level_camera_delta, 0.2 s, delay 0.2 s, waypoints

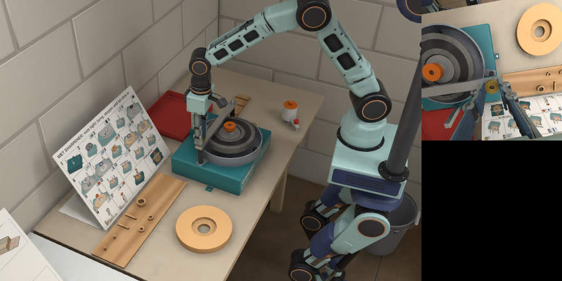R -27 1047 1268, -1 100 0, -34 0 -94, 28. Base. Camera 2032, 0 64 76, 100 -1 0

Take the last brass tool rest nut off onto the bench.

R500470485500518499472 B499500500
